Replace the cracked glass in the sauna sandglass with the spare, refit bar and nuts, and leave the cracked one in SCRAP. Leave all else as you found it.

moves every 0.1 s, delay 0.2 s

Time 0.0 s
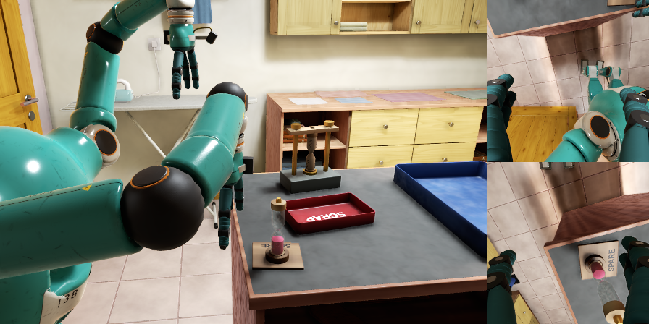C520 R491592420500600500511500599126t500425646i512574647m488574647e476549349 L463537488500600501489501401126t500575645i512426647m488426647e406510524

hold
R500496500 L499497500e503501504
R500488500500500499500e500501503 L498489500500500499500e508498509
R499479500e498498505 L498481501e508490510
R499473500500500499500e495490506 L497474501500500499500e505482507
R499469500e493483507 L497470500e501476502
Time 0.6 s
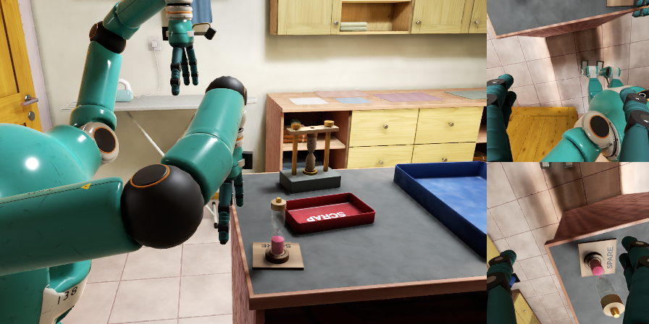C520 R491587420501600500511500599126t500425646i512574647m488574647e476548350 L462532488501600501489501401126t500575645i512426647m488426647e408508527

R499474500500500499500e492482506 L498474500e496474500
R500479500e490482504 L499479500500500500500e493473499
R500480500e489482505 L500480500e491472498
R500481500e487483506 L501480500e490470496
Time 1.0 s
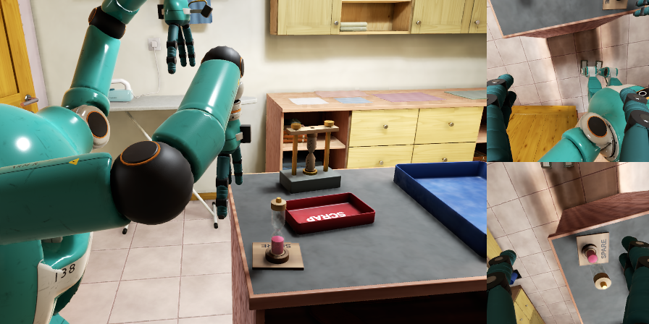C520 R491575420502600500511500599126t500425646i512574647m488574647e472540352 L461521488502600501489501401126t500575645i512426647m488426647e407497527

R500486500500500501500e485487507 L503485499e490469494
R501496499500500502500e486494507 L505493499500500501500e492473493
R502504499500500502500e492504505 L506501499500500502500e499486495
R502507500e499508502 L505504500
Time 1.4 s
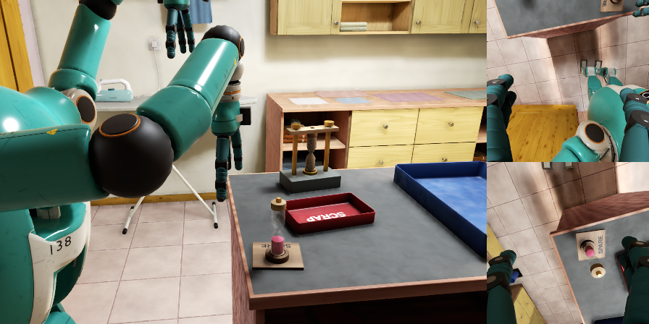C520 R491568420501600500511500599126t500425646i512574647m488574647e466534354 L462514488502600501489501401126t500575645i512426647m488426647e403484524

R501503500
L499497500
hold
R499498500500500500500
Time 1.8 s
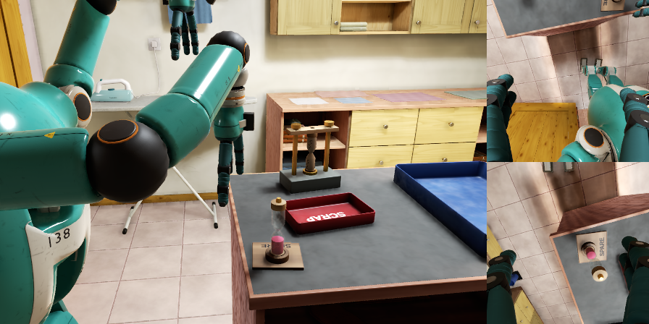C520 R492571420500600500511500599126t500425646i512574647m488574647e465537355 L464515488500600501489501401126t500575645i512426647m488426647e404484524

hold
hold
hold
hold
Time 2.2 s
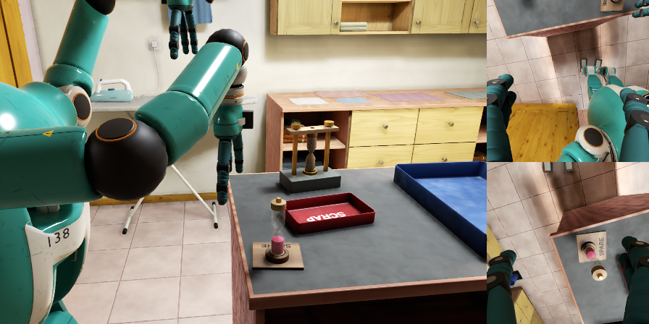C520 R492570420500600500511500599126t500425646i512574647m488574647e465537355 L463515488500600501489501401126t500575645i512426647m488426647e404484524

hold
R500498490500510500500t500506500i500494500m500494500e499492488
R499496479500522500500t500512500i500488500m500488500e497482474
R499493465500536500500t500511500i500489500m500489500e492469460
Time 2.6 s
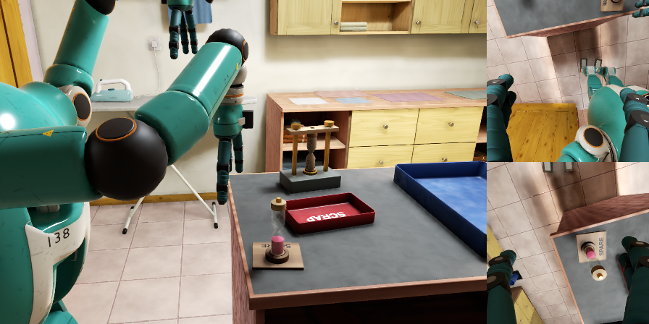C520 R491570420500600500512500599126t500425646i512573647m488573647e465537355 L463515488500600501489501401126t500575645i512426647m488426647e404484524

R498492455500546500500t500509499i500490499m500490499e486465453
R498489449500553500500t500507500i500489500m500489500e483474451
R498490448501555500500t500506500i500489500m500489500e483487454
R498491447500556500500t500506500i500488500m500488500e482493456
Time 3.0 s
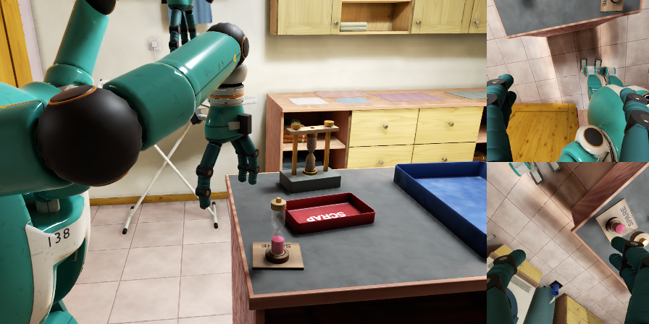C520 R492567404500600500564500577103t500439646i512559647m488559647e463525339 L463515488500600501489501401126t500575645i512426647m488426647e404484524

R498490447500556500500t500507500i500489500m500489500e479492459
R498489447500556500500t500507500i500489500m500489500e477491462
R497489447500556500500t500508500i500488500m500488500e475491465
R498490447500556501500t500508500i500488500m500488500e474492467
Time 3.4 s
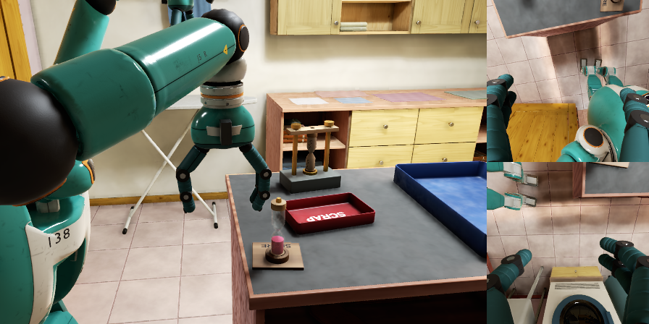C520 R492563381501600501600499504082t500447646i512545647m488545647e455521320 L463515488500600501489501401126t500575645i512426647m488426647e404484524

R498490448500556501500t500509500i500488500m500488500e473492470
R498491448500556500500t500509500i500495500m500495500e473493473
R498489447500556500500t500509500i500495500m500495500e472493475
R498490448500556500500t500512500e474494479
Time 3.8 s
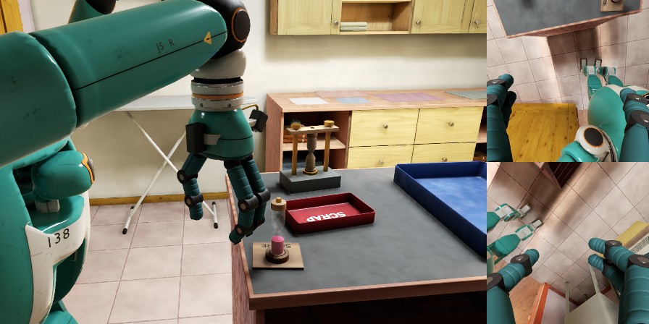C520 R491559358500600500570501429058t500456646i512532647m488532647e444517305 L463515488500600501489501401126t500575645i512426647m488426647e404484524

R498491447499556500500t500501500i500498500m500498500e475494482
R498490450499553500500t500508498i500491498m500491498
R498491454500549500500t500504500i500499500m500499500
R499494465500538500500t500509499i500495499m500495499
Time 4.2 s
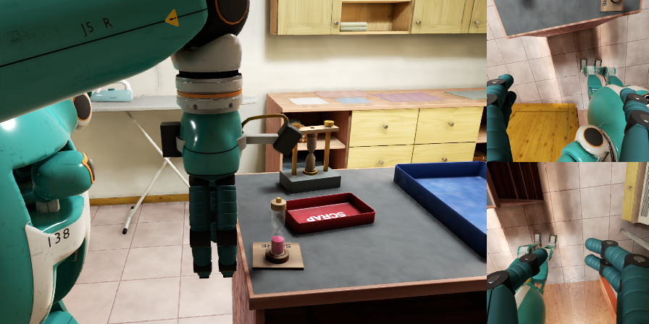C520 R491555335500600500495500400047t500465646i512529647m488529647e433515295 L463515488500600501489501401126t500575645i512426647m488426647e404484524

R499495477500525500500t500515497i500491498m500491498
R499497489500512500500t500501500i500502500m500502500
R500499497499504500500i500505501m500505501
R500500500
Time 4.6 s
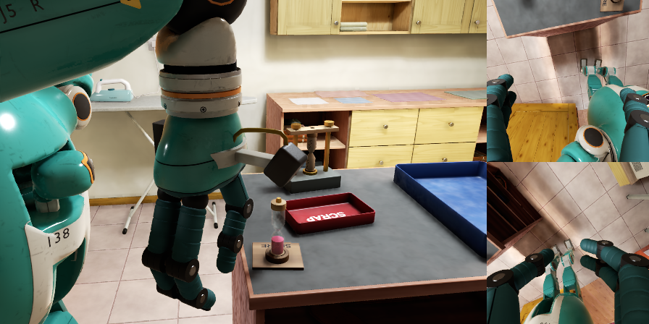C520 R491552322500600501448501414026t500477644i512521645m488521645e427514290 L463515488500600501489501401126t500575645i512426647m488426647e404484524

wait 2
Rt500499500 L500500500
hold
B500501500
B501503501
B501505501
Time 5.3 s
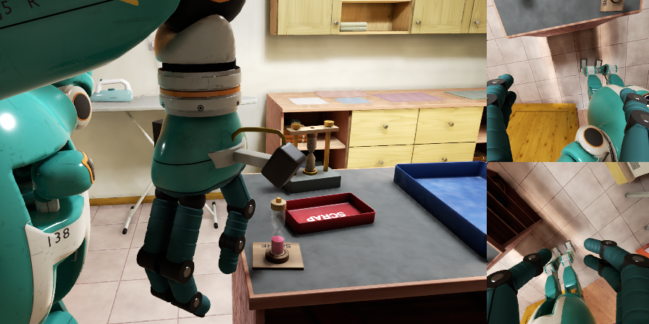C520 R491552322500600500447500415039t500471645i512528647m488528647e426514290 L463515488500600501489501401126t500575645i512426647m488426647e404484524

B501507502
B501509502
B502511502
B503513503
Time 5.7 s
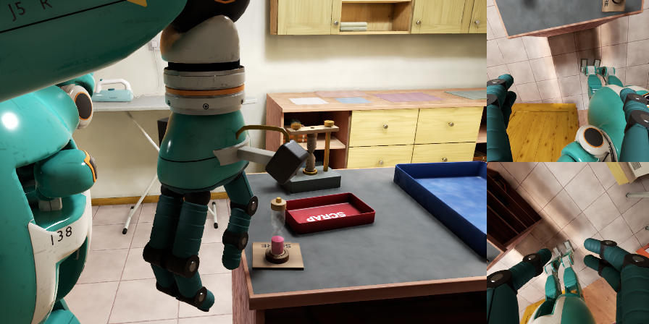C520 R492552324500600500448500415039t500471645i512528647m488528647e427514292 L464515490500600501489501401126t500575645i512426647m488426647e404484526

B503515503
B503517504
B503519504
B504520505
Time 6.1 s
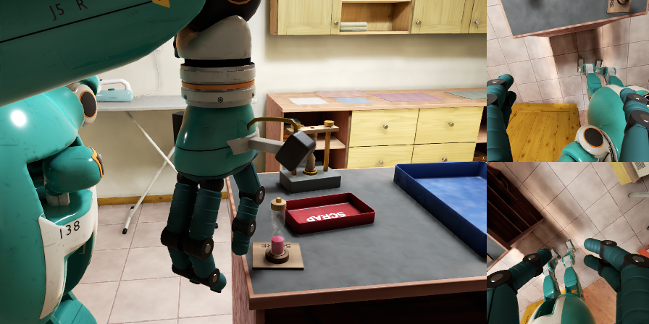C520 R495553331500600500448500414039t500471645i512528647m488528647e431514300 L465515497500600501490501400126t500575645i512426647m488426647e405484533

B504522505
B504524505
B504526505
B505527506
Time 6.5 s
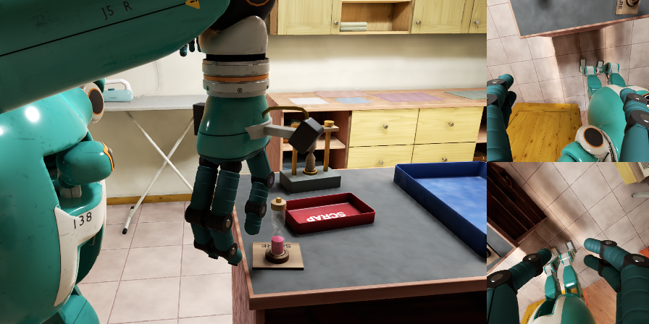C520 R498552340500600500450500414039t500471645i512528647m488528647e434514307 L466515506500600501492501400126t500575645i512426647m488426647e406484540

B505529507
B506531507
B506532507
B506533507
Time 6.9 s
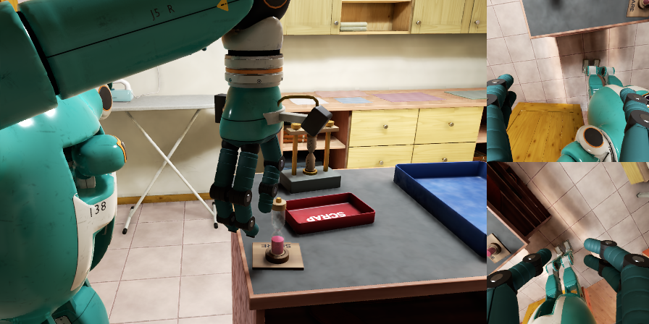C520 R503552353500600500451500413039t500471645i512528647m488528647e439514319 L467515518500600501493501400126t500575645i512426647m488426647e406484552

B506534508
B506535508
B506536508
B507537508
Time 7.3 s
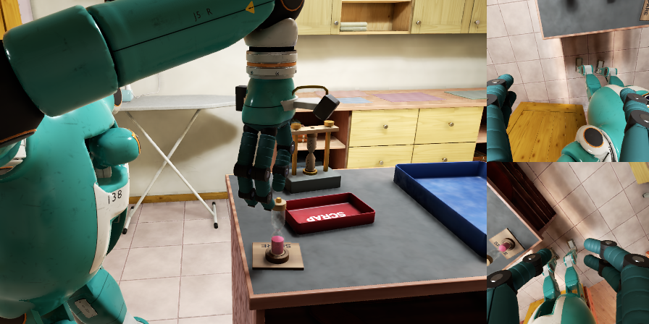C520 R508552370500600500453500412039t500471645i512528647m488528647e445514334 L469515534500600501495501400126t500575645i512426647m488426647e408484566

B507538509
B507539509
B507540509
B507540509
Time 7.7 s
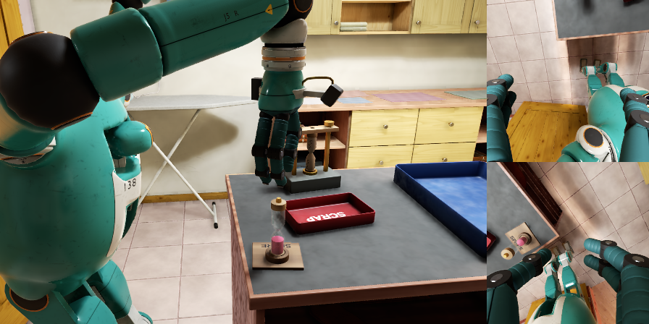C520 R514552391500600500456500410039t500471645i512528647m488528647e453514356 L471515554500600501498501400126t500575645i512426647m488426647e408484586

B507540509
B507541509
B507541509
B507541509
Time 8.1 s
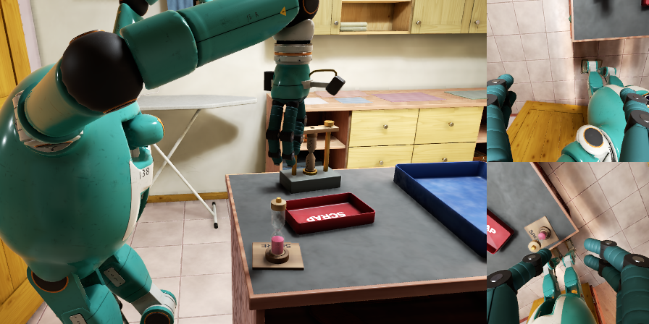C520 R520552412500600500458500409039t500471645i512528647m488528647e460514375 L472515573500600501501501400126t500575645i512426647m488426647e409484604

B507542509
B507542509
B508542509
B508541509
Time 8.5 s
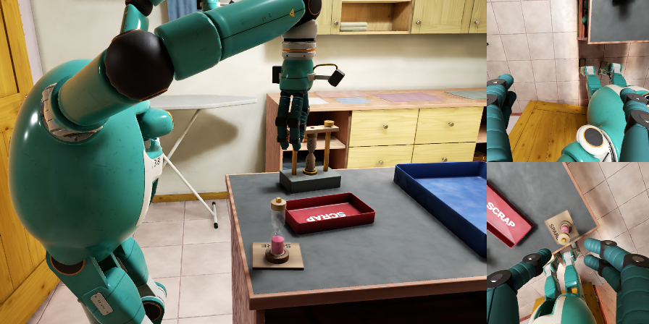C520 R524552430500600500460500408039t500471645i512528647m488528647e464514390 L472515591500600501503501400126t500575645i512426647m488426647e408484617

B507540509
B507539509
B507540509
B507539509
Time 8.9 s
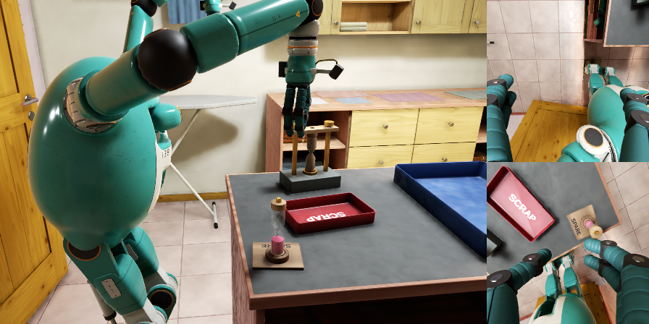C520 R529553454500600500463500407039t500471645i512528647m488528647e471514414 L473515613500600501506501400126t500575645i512426647m488426647e408484640

B506538508
B506537508
B506536508
B506535508
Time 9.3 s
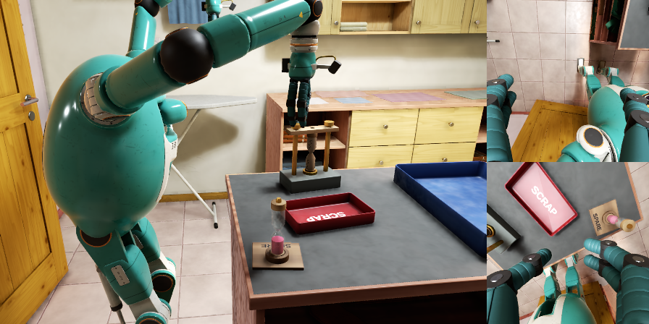C520 R533552474500600500465500406039t500471645i512528647m488528647e476514432 L472515632500600501509501400126t500575645i512426647m488426647e406484656

B506534508
B506532507
B506531507
B506530507
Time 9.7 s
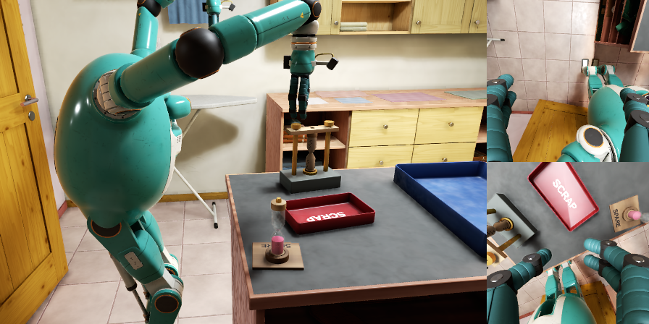C520 R535552492500600500468500405039t500471645i512528647m488528647e479514449 L471515648500600501511501401126t500575645i512426647m488426647e405484671

B505529507
B505528506
B504526505
B504524505
